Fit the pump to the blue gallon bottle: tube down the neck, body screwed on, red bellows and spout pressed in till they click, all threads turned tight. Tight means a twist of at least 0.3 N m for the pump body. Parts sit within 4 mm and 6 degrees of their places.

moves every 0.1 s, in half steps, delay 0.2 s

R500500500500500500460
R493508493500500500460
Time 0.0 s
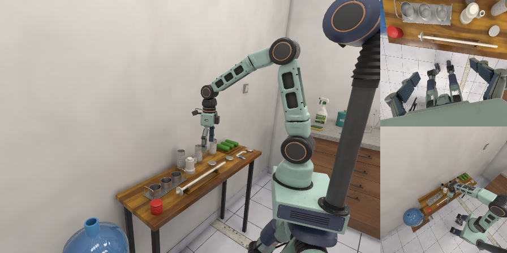C517 R518603498500600500532500595138e580490454

R481520483500500500460
R464538468504484501460
R448554456511462502460
R437566450517444505460
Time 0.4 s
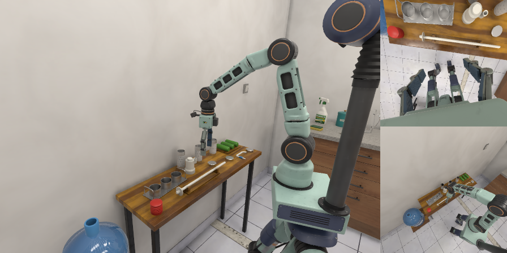C517 R515606496500600500531500595105e579490454

R433566449519432506460
R434566454522426506471
R430568462523424507500
R427572465522424509500
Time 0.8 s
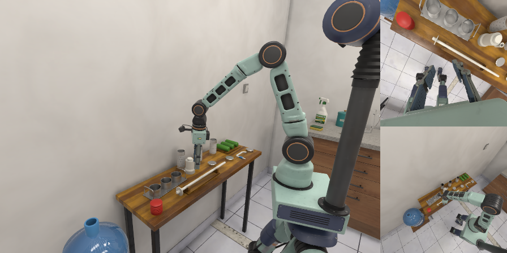C517 R500622484493599514481485597040e567494454

R429574472520426507500
R444570482517438505500
R464562498513454503500
R483540507507474504500
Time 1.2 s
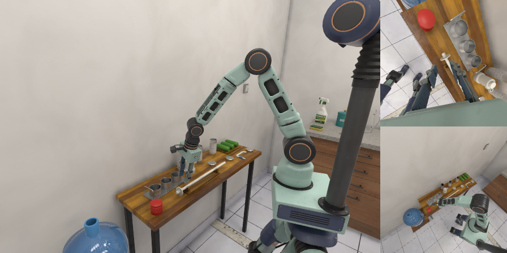C517 R485638477480596521436471571040e553501453

hold
R500502503
R500498503501500501500
hold
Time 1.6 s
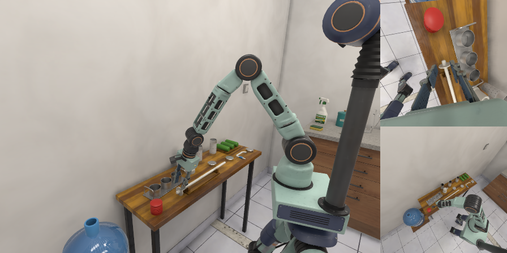C517 R483643478476595521428468562040e548504453

R500500500
hold
R497516503
R492538509
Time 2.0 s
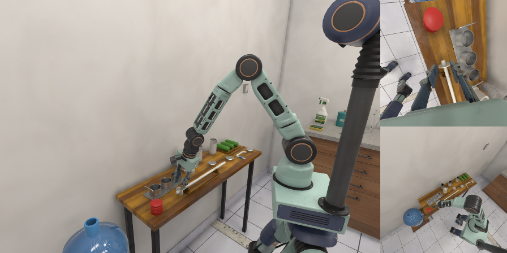C517 R483643478476595521428467562040e548504452

R489556512
R487558512
R489548512
R492534509
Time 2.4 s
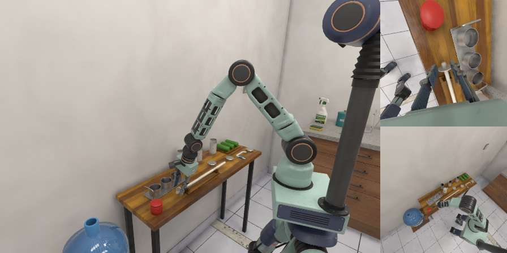C517 R482652480476595521428468562040e542508452

R495522506
R495514503
R496508502
hold
